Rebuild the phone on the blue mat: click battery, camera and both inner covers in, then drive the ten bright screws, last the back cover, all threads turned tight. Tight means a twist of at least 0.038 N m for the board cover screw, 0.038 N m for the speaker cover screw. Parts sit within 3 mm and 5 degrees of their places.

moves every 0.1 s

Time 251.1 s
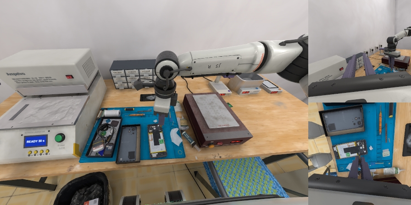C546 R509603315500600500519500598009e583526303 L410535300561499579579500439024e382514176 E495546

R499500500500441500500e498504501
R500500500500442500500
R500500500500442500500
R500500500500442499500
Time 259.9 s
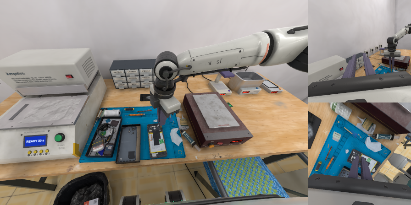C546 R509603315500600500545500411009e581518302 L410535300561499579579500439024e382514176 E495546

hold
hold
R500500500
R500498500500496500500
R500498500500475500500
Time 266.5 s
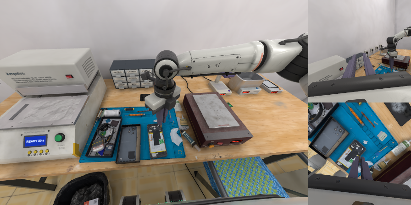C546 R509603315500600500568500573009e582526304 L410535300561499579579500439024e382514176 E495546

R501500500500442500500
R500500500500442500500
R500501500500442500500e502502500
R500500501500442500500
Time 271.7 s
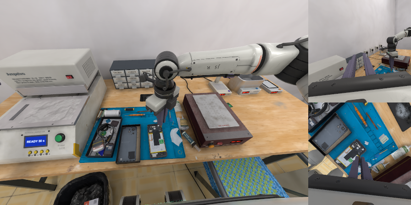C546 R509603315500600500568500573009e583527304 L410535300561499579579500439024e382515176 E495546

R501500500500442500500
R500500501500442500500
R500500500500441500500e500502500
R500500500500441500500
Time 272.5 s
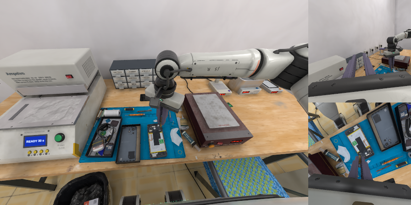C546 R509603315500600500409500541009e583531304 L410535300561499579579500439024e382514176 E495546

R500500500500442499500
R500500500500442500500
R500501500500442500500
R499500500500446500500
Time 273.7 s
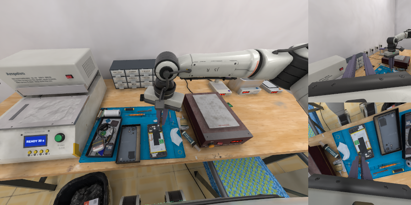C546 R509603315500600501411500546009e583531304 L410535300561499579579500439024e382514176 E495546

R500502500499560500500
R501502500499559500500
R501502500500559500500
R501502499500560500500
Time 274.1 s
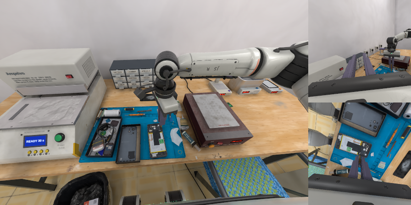C546 R509603315500600500480500598009e583530304 L410535300561499579579500439024e382514176 E495546

R500502499500560500500e501493499
R500502499500560500500
R500502499500560500500
R500502500500560500500
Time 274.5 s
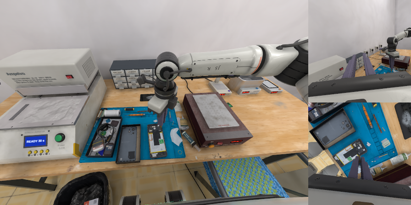C546 R509604315500600500564500577009e583528304 L410535300561499579579500439024e382514176 E495546

R500502500500560500500
R500502499500560500500
R501502499499559500500e499493499
R501502499499559500500
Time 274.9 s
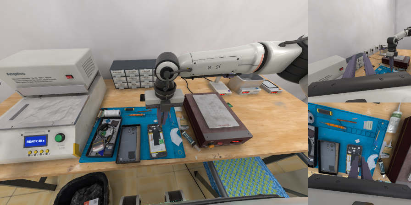C546 R509604315499600500600501499009e583526304 L410535300561499579579500439024e382515176 E495546

R500502500500560500500
R500502500500560500500
R500502500499560500500
R500502500499556500500
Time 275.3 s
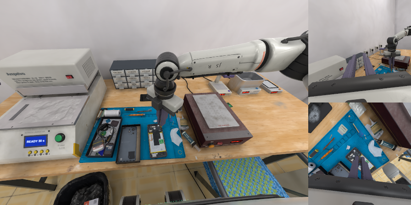C546 R509604315499600500562500422009e582524303 L410535300561499579579500439024e382515176 E495546

R500502500500535500500
R500502499500513500500e498495499
hold
hold
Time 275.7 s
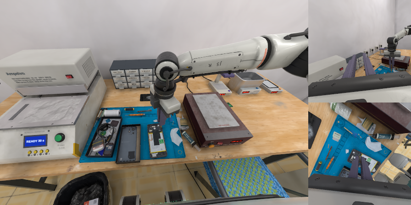C546 R509603315499600501545501411009e582521303 L410535300561499579579500439024e382514176 E495546

R501499500500492500500
R501496500500484500500
R502489504500478500500
R503484509500472499500
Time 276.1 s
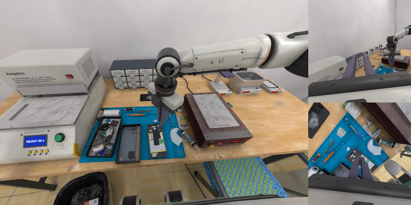C546 R509600316500600500568501426009e583521302 L410535300561499579579500439024e382514176 E495546

R505488514500461499500
R507497517500451500500
R509500520500447500500
R509500520500446500500
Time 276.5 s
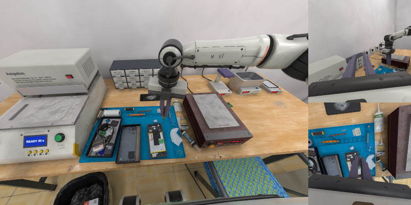C546 R512598322500600500598500480009e584524303 L410535300561499579579500439024e382514176 E495546

R508500519500446500500
R508501519500446500500
R508500520501446500500e502503500
R508500520501446500500
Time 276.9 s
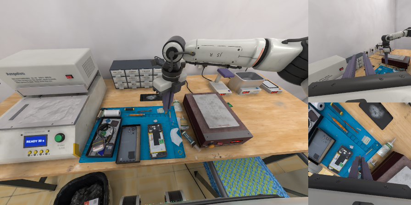C546 R516598332500600500575500566009e585527303 L410535300561499579579500439024e382514176 E495546

R508500519500445500500
R508502518500448500500
R506505514500460500500
R504509509500474500500
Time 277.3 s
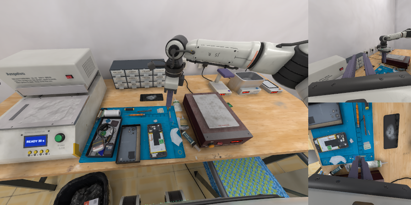C546 R519600339500600499517501599009e585530303 L410535300561499579579500439024e382514176 E495546

R501510505501487500500
R500508501
R500504500500499500500
R500501500
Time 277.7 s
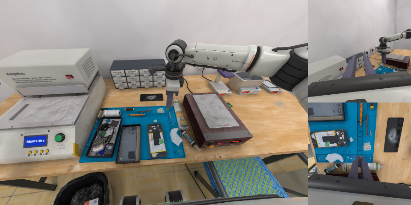C546 R519603340500600500509500600009e585532304 L410535300561499579579500439024e382514176 E495546

hold
hold
R497503501
R495507502
R496506502
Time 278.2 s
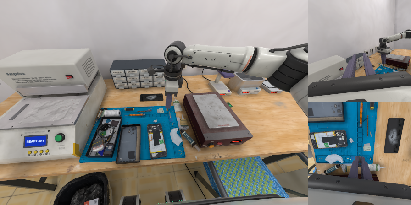C546 R518604340500600500509500600009e584533304 L410535300561499579579500439024e382514176 E495546

R499503501
R500502500
hold
R500501499
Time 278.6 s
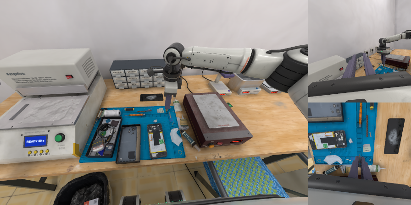C546 R518605341500600500509500600009e583533304 L410535300561499579579500439024e382514176 E495546

R500500499
R501496500
R500493500
R500493500
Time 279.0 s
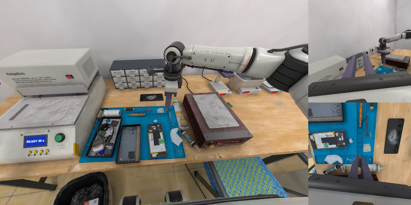C546 R518604340500600500509500600009e584533304 L410535300561499579579500439024e382514176 E495546

R500495500
R500497500
hold
hold
hold
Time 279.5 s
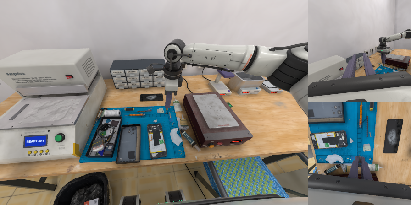C546 R518603340500600500509500600009e584532304 L410535300561499579579500439024e382514176 E495546

R498492497500487500500
R495486492500471500500
R494489488500459500500
R493497485500451500500e499497500
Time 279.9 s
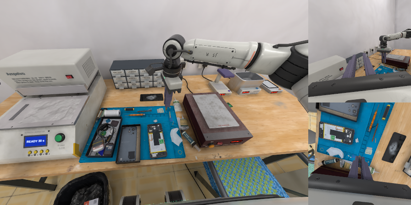C546 R516599337500600500471500596009e584531304 L410535300561499579579500439024e382515176 E495546

R492500485500448500500
R491500484500447500500
R492500484499447500500
R492500485499447499500
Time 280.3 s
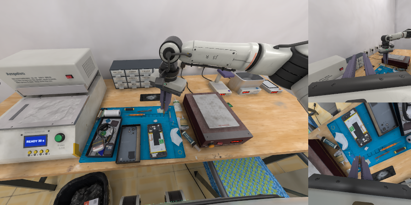C546 R513598330500600500411500545009e583531304 L410535300561499579579500439024e382514176 E495546

R492500485500447500500
R492500484500448500500
R494502487500457500500
R495503491500468500500
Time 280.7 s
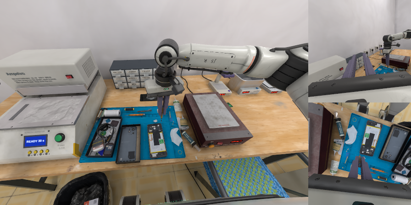C546 R509599324500600500404500472009e582533305 L410535300561499579579500439024e382514176 E495546

R497504495500482500500
R499504498e499498500
R500503500
hold
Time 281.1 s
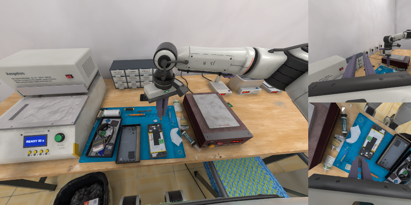C546 R509600323500600500410500457009e582532305 L410535300561499579579500439024e382514176 E495546

hold
hold
R500504499
R501507498
R501506498
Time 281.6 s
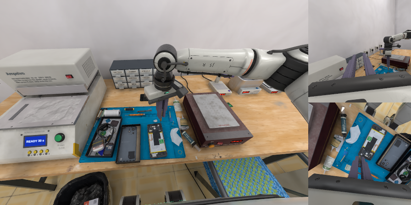C546 R509601322500600500409500458009e582533305 L410535300561499579579500439024e382514176 E495546

R500503499
R500502500
hold
hold
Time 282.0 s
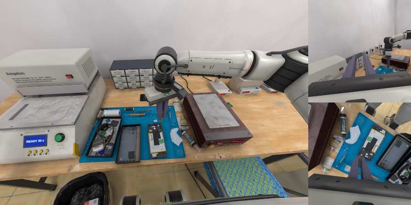C546 R509603322500600500409500458009e582534305 L410535300561499579579500439024e382514176 E495546

hold
R500501500
hold
R500502500
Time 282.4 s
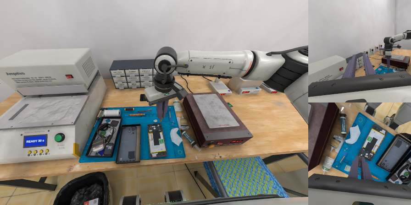C546 R509603322500600500409500458009e582534305 L410535300561499579579500439024e382514176 E495546

R500502500500504500500
R500503500500524500500
R501503500500547500500
R501502500500557500500
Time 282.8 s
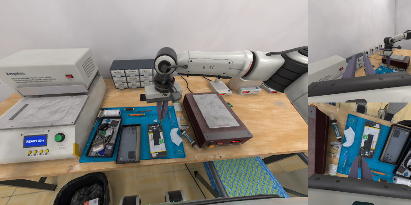C546 R509603322500600500400500493009e582534305 L410535300561499579579500439024e382514176 E495546

R501502500500558500500
R501502500500559500500
R501502500500559500500e499496500
R501502500500559500500
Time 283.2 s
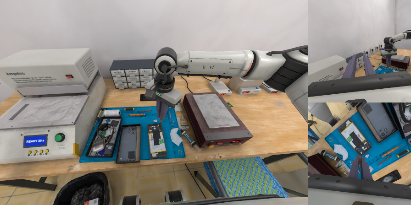C546 R509603322500600500424500565009e582533305 L410535300561499579579500439024e382514176 E495546

R501502500500559500500
R500502500500559500500
R500502500500559500500e501494499
R500502499500559500500
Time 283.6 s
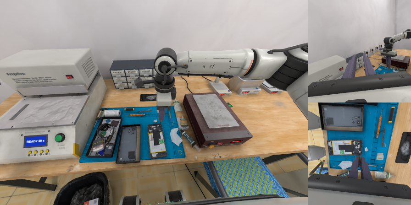C546 R509603322500600500514500599009e582531305 L410535300561499579579500439024e382515176 E495546

R500502499500559500500
R500502499500559500500
R500502500500558500500
R500502500500558500500
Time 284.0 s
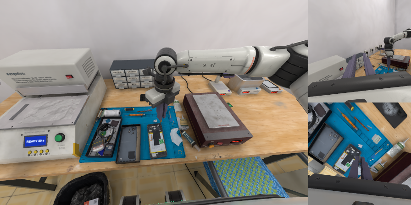C546 R509603322500600500585500552009e582530304 L410535300561499579579500439024e382514176 E495546

R500502499500559500500
R500502499500559500500e500494499
R500502499499559500500
R500502500499559500500
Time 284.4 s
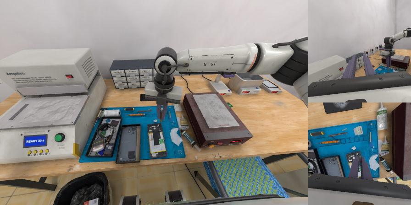C546 R509603322500600500594500466009e582528304 L410535300561499579579500439024e382514176 E495546

R499502500500559500500
R500502500500559500500
R500502500500555500500e499493499
R500502500500534500500
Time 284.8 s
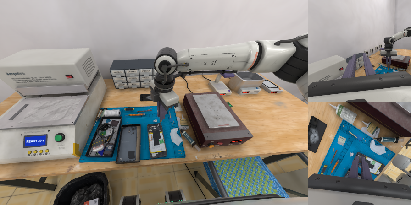C546 R509603322500600500535500406009e581525304 L410535300561499579579500439024e382514176 E495546

R500502500500512500500
hold
hold
R499500500
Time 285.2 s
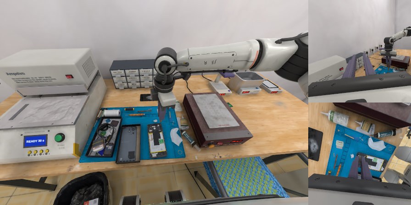C546 R509603322500600500525500403009e581525304 L410535300561499579579500439024e382514176 E495546

R499498500500496500500
R499498500500475500500
R500499500500453500500
R500500500500444500500
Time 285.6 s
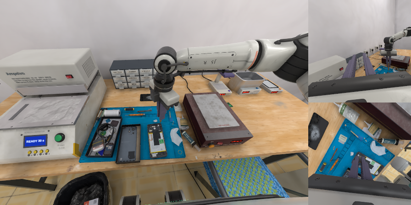C546 R509603322500600500549500413009e581526304 L410535300561499579579500439024e382514176 E495546

R500500500500442500500
R500500500500441500500
R501500500500441500500
R501500500501442500500e501501500
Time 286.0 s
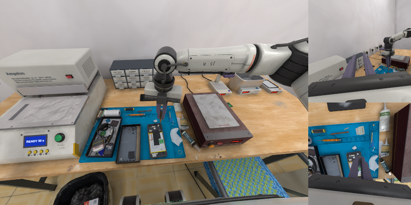C546 R509603322500600499600500494009e582529304 L410535300561499579579500439024e382514176 E495546

R500500500500442500500
R500500501500442500500
R500501500500442500500
R500500500500441500500
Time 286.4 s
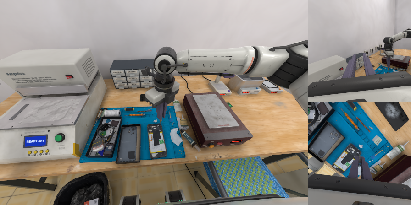C546 R509603322500600500568500573009e582531304 L410535300561499579579500439024e382514176 E495546

R500499500500441500500
R501500500500442500500
R501501501500442500500e500501500
R500500501500442500500
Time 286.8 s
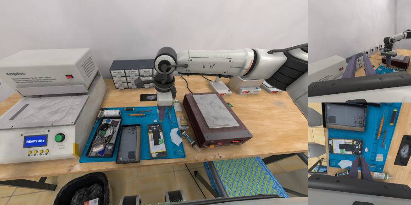C546 R509603322500600500485500599009e582532305 L410535300561499579579500439024e382514176 E495546

R499499500500441500500
R500500500500441500500
R500500500500442500500
R500500500500442500500
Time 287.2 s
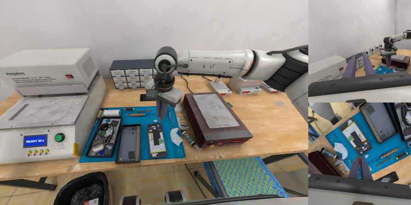C546 R509603322500600500420500560009e582533305 L410535300561499579579500439024e382514176 E495546

R500500500500442500500
R499500500500441500500e500499500
R499501500500445499500
R500502500500466499500
